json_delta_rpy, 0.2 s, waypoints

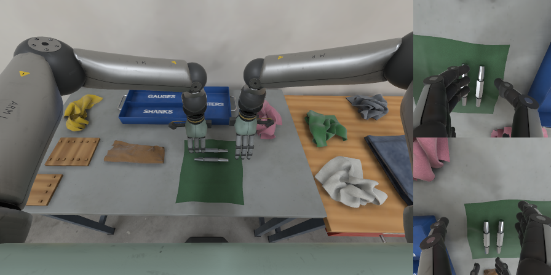R 531 -139 79, -1 -1 -100, -100 -1 1, 126, tips 0 -74 145, 23 73 146, 0 72 146, -23 72 146. L 527 35 70, -1 -1 -100, 100 -1 -1, 44, tips 0 32 145, 23 -31 147, 0 -30 147, -23 -31 147. Base. Head 0 54. Camera 129 -1 665, 58 0 -82, 0 -100 0

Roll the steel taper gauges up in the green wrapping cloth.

{"right": {"position": {"x": 0.3, "y": 2.1, "z": -1.1}, "thumb": {"thumb_x": 0.0, "thumb_y": 0.6, "thumb_z": 0.1}, "index": {"index_x": 0.0, "index_y": -0.2, "index_z": 0.1}, "middle": {"middle_x": 0.0, "middle_y": 0.4, "middle_z": 0.1}, "ring": {"ring_x": 0.0, "ring_y": -0.5, "ring_z": 0.1}}, "left": {"position": {"x": 1.6, "y": 14.8, "z": 1.9}, "rotation": {"roll": 0.1, "pitch": 0.1, "yaw": 0.1}, "grip": 0.39, "thumb": {"thumb_x": 0.0, "thumb_y": 3.6, "thumb_z": 0.0}, "index": {"index_x": 0.0, "index_y": -3.6, "index_z": 0.0}, "middle": {"middle_x": 0.0, "middle_y": -3.6, "middle_z": 0.0}, "ring": {"ring_x": 0.0, "ring_y": -3.6, "ring_z": 0.0}}, "base": {"forward": 0.0, "left": -0.1, "turn_left": 0.0}, "head": {"pan": -0.1, "tilt": 0.0}}
